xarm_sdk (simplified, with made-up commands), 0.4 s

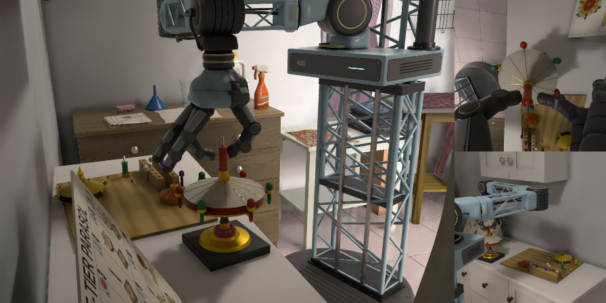R 698 219 1006, 0 0 -100, 97 -24 0, 26, tips 0 -27 158, 30 119 162, 0 22 159, -30 120 161. Base. Camera 1204 899 1283, -58 -76 -30, -79 61 -2
arm.set_servo_cartesian([697.8, 219.2, 1006.4, 179.9, -0.2, 75.8])
arm.set_gripper_position(145)
arm.move_thumb(0.0, -27.0, 157.8)
arm.move_index(30.3, 119.2, 161.7)
arm.move_middle(0.0, 22.2, 159.4)
arm.move_ring(-30.3, 120.4, 160.6)
base.move(0.0, 0.0, 0.0)

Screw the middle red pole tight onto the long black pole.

arm.set_servo_cartesian([698.0, 220.6, 1006.7, 179.8, -0.2, 115.8])
arm.set_gripper_position(138)
arm.move_thumb(0.0, -25.1, 157.9)
arm.move_index(30.3, 124.0, 156.8)
arm.move_middle(0.0, 22.0, 159.2)
arm.move_ring(-30.3, 123.8, 158.3)
base.move(0.1, 0.0, 0.0)
